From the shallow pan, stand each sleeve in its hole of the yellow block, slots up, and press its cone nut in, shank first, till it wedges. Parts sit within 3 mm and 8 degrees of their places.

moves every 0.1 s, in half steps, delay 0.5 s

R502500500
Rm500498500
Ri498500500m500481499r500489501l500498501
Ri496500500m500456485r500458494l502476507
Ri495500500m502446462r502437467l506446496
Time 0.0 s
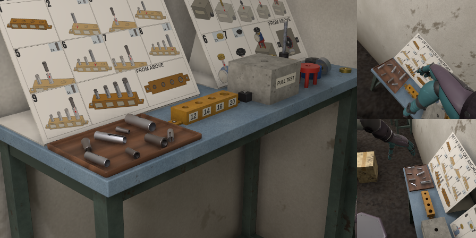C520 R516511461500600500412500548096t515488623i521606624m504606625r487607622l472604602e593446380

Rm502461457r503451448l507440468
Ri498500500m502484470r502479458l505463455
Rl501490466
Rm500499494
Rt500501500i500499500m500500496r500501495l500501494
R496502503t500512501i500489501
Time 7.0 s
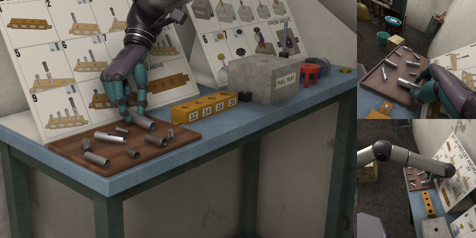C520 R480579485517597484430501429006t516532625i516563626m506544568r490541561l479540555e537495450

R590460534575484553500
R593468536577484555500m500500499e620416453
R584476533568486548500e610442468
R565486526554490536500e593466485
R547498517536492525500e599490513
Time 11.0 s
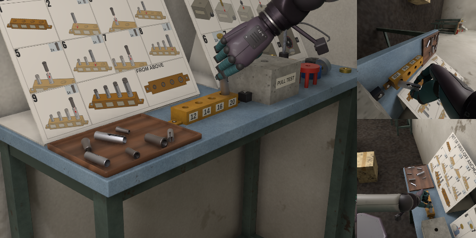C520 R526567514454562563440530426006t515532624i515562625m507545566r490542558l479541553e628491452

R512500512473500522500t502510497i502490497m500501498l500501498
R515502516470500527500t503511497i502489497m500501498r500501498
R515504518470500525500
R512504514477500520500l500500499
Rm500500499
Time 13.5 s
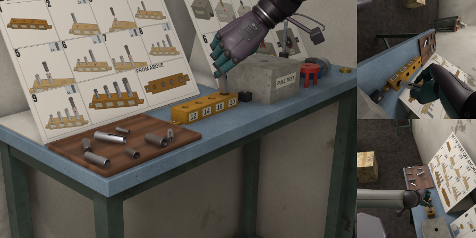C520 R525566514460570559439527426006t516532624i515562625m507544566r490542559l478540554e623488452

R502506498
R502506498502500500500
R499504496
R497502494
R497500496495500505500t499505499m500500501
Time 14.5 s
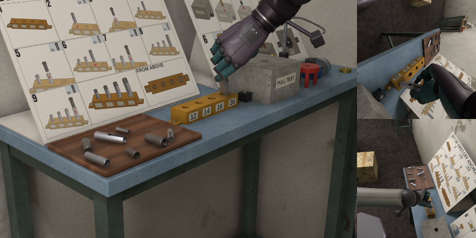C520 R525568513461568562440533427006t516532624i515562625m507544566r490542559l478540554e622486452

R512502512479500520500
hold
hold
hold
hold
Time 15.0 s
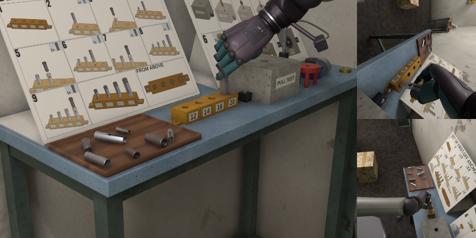C520 R527568515453571553437515424006t515532625i515562625m507544566r490542559l478540554e627495454

R502506500498500502500
R502512500496500503500
R502516500
R500516498
hold
R499506496
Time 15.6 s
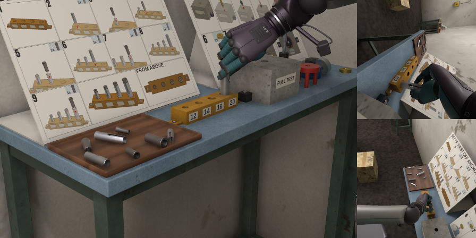C520 R527569516448571547437505423006t515532625i515562625m507544566r490542559l478540554e630502456

hold
hold
hold
hold
hold
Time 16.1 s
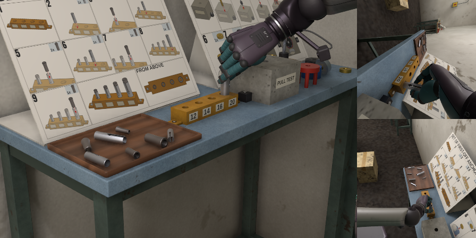C520 R528571516448572546436503423006t515532625i515562625m507544566r490542559l478540554e630504457

hold
hold
R497498496
hold
hold
R500498498
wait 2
Rt500503499i500498499
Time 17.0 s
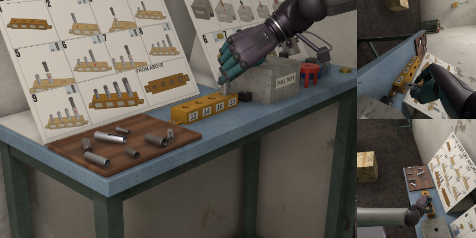C520 R527572516448572546436503423006t515532625i515562625m507544566r490542559l478540554e630504457

Rt499500500i500499500
Rt500498500i500502500
Rt500496500i500504500
Rt500493500i500506500m500500502r500500502l500500501
Rt500495500i500504500m500499503r500499504l500499503
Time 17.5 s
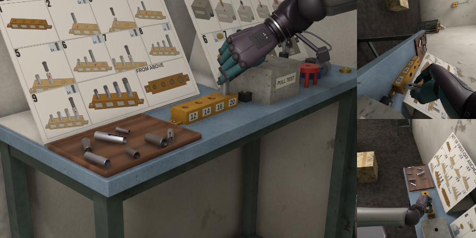C520 R527572516448572546436503423006t515532625i515563625m507544566r490542559l478540554e630504457

Rm500498504r500499505l501499504
Rm500499504r500499503l501499504
Rr500500502l500500502
Rr500500502l500500502
R503492495498502500500m499501502
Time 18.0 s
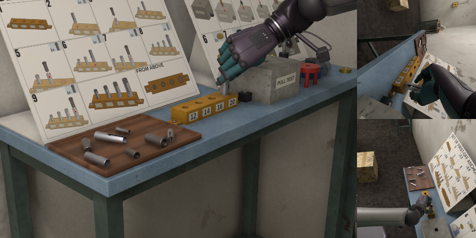C520 R527572516448572546436503423016t515525625i515569625m507543568r490541561l478540555e630504457

R505478491498506498500
R507460483495514495500
R506442471491528491500
R499430458486544488500
R487426445479558485500
R472434436473570482500
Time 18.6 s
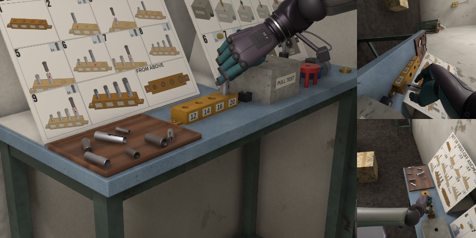C520 R528571516448572546436503423016t515525625i515569625m506543573r490540566l479539560e630504457

R459446432467580483500
R447462431463586486500
R441476434462588488500
R438486439461590494500
R439492445459590498500
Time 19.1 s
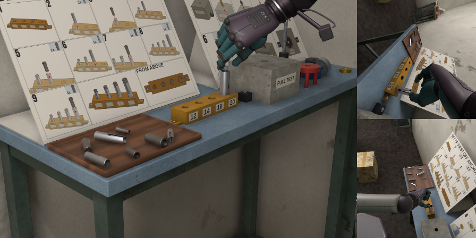C520 R528560510464579550420502440016t515525625i515569625m506543574r490540566l479539560e629489449

R440496451460592504500
R442500454461592508500
R444504456462592514500
R447506458464592518500
R449510459467592523500
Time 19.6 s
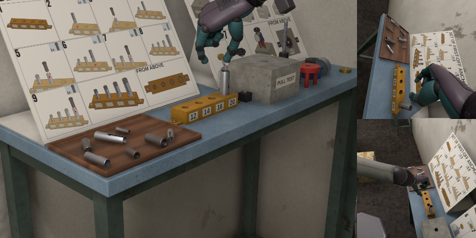C520 R518556496501593536400502497016t515525625i515569625m506543574r490540566l479539560e599458431

R449514459470592527500
R451516459472590531500
R453520459477586532500
R455520460481582531500
R457522460485576531500
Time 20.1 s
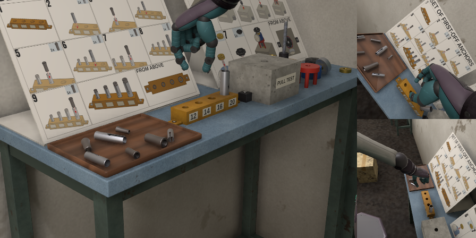C520 R508557487507600507416502554016t515525625i515569625m506543574r490540566l479539560e576451419

R460522462489574532500
R459524460493572532500e398524407
R457526458497570533500
R453528457499570533500
R446532452503574534500
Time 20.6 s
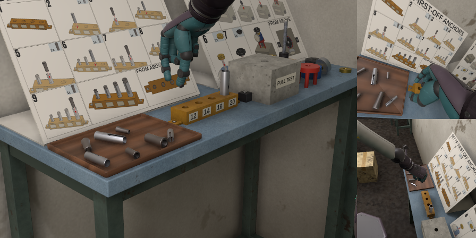C520 R498562478486599492458501591016t515525625i515569625m506543574r490540566l479539560e559451407

R439536447506576536500
R434538444509570533500
R432538444511560529500e402650327
R442536452509542521500e433628371
R456534464506526513500
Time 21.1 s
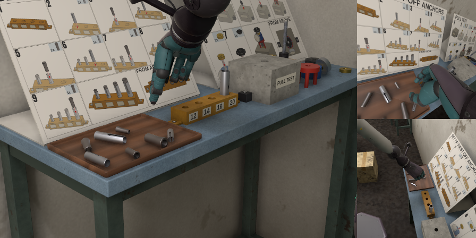C520 R488567471464593501504501600016t515525625i515569625m506543574r490540566l479539560e538459386

R475524480
hold
hold
hold
hold
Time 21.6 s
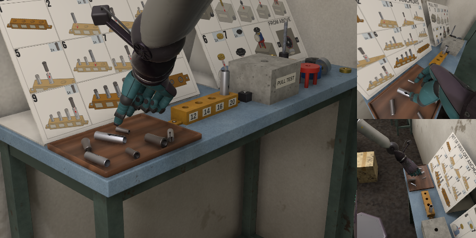C520 R476575462452585521540500592016t515525625i515569625m506543574r490540566l479539560e520483357

hold
hold
hold
R505500503
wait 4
R502510502t500504499i500499500
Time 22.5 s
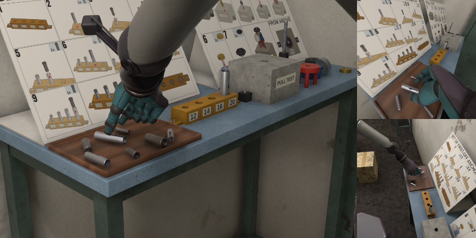C520 R474576460452585523542500591016t515525625i515569625m506543574r490540566l479539560e518486354

R502522502t501513497i501490498m500500499r500500498l500500498
R500532502t500504499i500497500m500500501r499500500l501500500
R502532502t501512497i501489497m500500499r500500498l500500498
R502526502t500494501i499503501m500501501r500500501l500500501
R502520502
R502512502i499506502
Rt499497501
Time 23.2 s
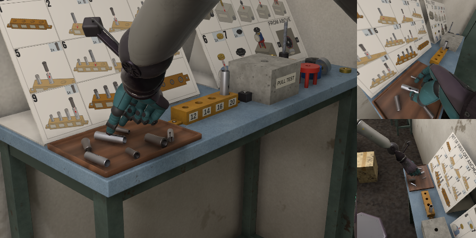C520 R475578461452585522542500591006t515532623i516564624m506543573r490540565l478539559e517488355

hold
Rt499499501
Rt499498501i499501500
hold
hold
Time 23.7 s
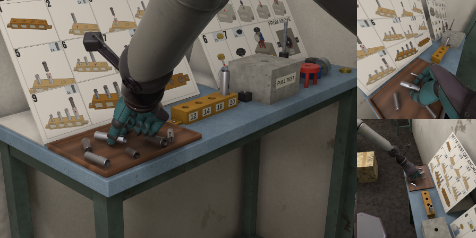C520 R475583461452585523542500591012t516528624i515566625m506544574r490540566l478539560e515490356

Rt499497500
hold
hold
Rt498497500
hold
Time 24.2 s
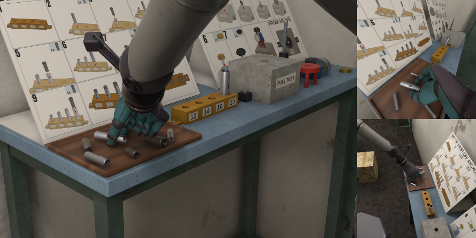C520 R475583461452585522542500591012t516528625i515567625m506544574r490540566l478539560e515490356

Rt498497501
hold
hold
hold
hold
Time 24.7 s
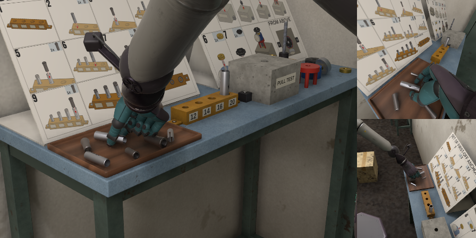C520 R475583461452585523542500591013t515527624i515566625m506544574r490540566l478539560e515490356

hold
hold
hold
hold
hold
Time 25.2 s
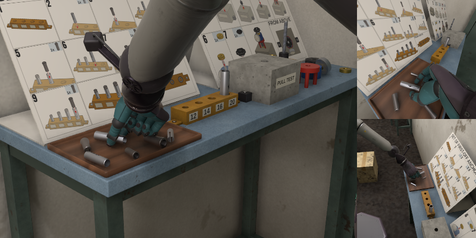C520 R475583461452585522542500591013t515527625i515567625m506544574r490540566l478539560e515490356

hold
Rt499504500i501495500
Rt499505500
Rt499505500i500495500
Rt499506500i500495500
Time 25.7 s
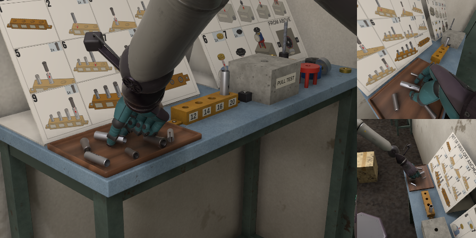C520 R475583461452585522542500591013t515527625i515567625m506544574r490540566l478539560e515490356

Rt499506499i500495500
Rt499507499i501494500
Rt499505499i500497499
Rt499509497i501493497m500500498r500500499l501500499
Rt500513496i502489496m500500497r500500497l501500497
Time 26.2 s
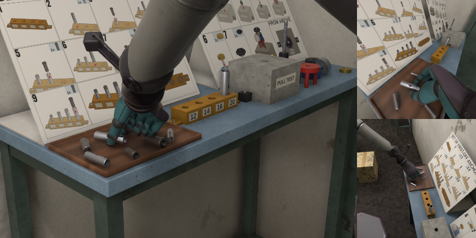C520 R474583461452585522542500591007t516530625i515562626m506544574r490540566l478539560e515490356

Rt500514496i502489496m500500497
R504500501m500500497r500500497l501500497
R505492503m500500497r500500497l501500497
R509482509497498496500m500500497r500500497
R515472516495494493500t500511497i501491497m500500497r500500497l500500498
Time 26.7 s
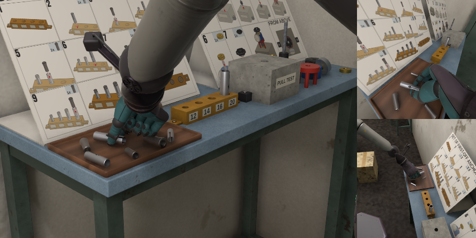C520 R474583461452585522542500591004t516532625i516559626m506544574r490540566l479539560e515490356

R523464529492490485500t500506498i500495498m500500497r500500497l500500498
R533460541486484478500t500503498i500498499m500500497r500501498l500501498
R541454556481478469500t499503499i500498500m500500497
R547452567475470457500t499497502i499504502m500499503r500500504l500500503
R552452575472462448500t499499502i499501502m500499509r500499508l500499507
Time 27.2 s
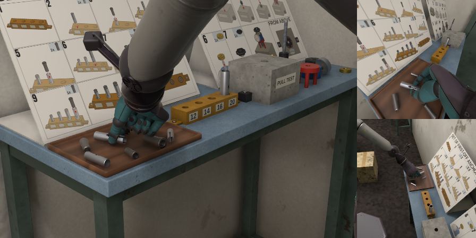C520 R475582461452585522542500591001t516535624i516557625m506544568r490540560l480539554e516487357

R555454580470456436500t500501501i500499501
R556458582469452430500t500505500i500496500
R554462583472450423500t500502499i500498499
R543472564478460439500t500507498i501493498m500500499r499501499l500500499
Rt501511496i502489496m500500497r500500497l500500497
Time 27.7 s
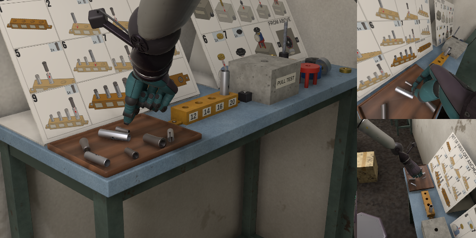C520 R482575470468594507530503595000t515538624i516555625m506544567r491540561l479540554e523472377

R515492516t501508497i502492497r500500497l501500497
Rt501504499i501496499m500500497r500500497l501501497
Rt500503499i500497499m500500497r500500497
Rt500503499m500500497r500501498
Rl500501499
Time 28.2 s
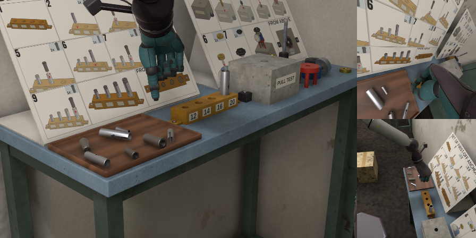C520 R492568483509599487506512599000t515541624i516553625m506544574r490540566l479539559e526469395

Rt500497500i500505501
Rt500480503i499519503m500500502
Rt499469503i497540501m500500504r500500502l500500501
Rt501457500i499543498m500500502l501498503
R502498500t501465496i500528497m500500502l500499504
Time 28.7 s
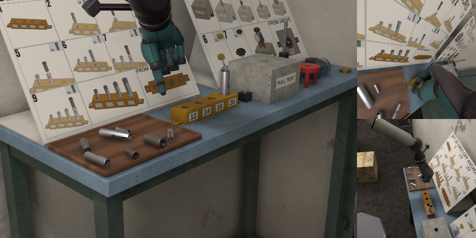C520 R494567485517597485502515599000t515541624i516552625m506544568r490541561l479540555e525469398

Rt501478496i501516496m500500503r500500502l500499504
Rl500500502
Ri500504499m500500502r499500502l500500501
R502498500t500509501i500494501r500500502
R497494496500496500500t500516501i500488502
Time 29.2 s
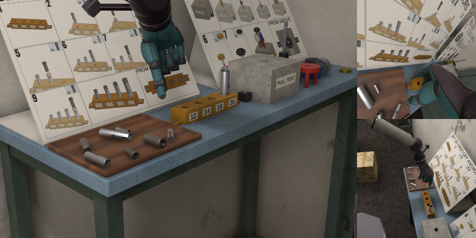C520 R494567485517597485502514599059t515497626i515599626m506544571r491541563l479539557e525469397

R493490491500490498500t500515498i500488501r500500501
R486492486499476496500t500511493i500494499
R483496480499462492500t500511485i500497497
R480502479500446490500t500510485i500494488
R478504477502432488500t501511490i501489482
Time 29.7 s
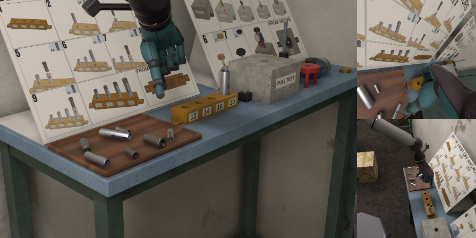C520 R493567485517597485502514599057t516497624i515596627m506543574r490541566l479539559e525469397

R476508477504420485500t501511496i501490485
R478508477505412483500t501507499i501490493
R478510479507408483500t501505499i501490498
R480510479510406484500t500500499i501495500
R481510481512404486500i501495500
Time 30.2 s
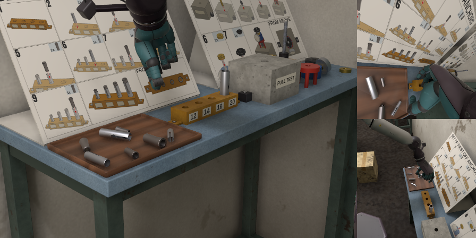C520 R490567481525596491478515596030t516517608i516581615m506543574r490541566l479539559e528467397

R483508480514404488500
R483508482515404490500t500502500i500498500
R483510480517404491500t500501500i500498499
R483510482517404493500t501505499i501494498m500500498r500500498l500500499
R485512480518404497500t500501500i500498500m500501500r500499500l501500500
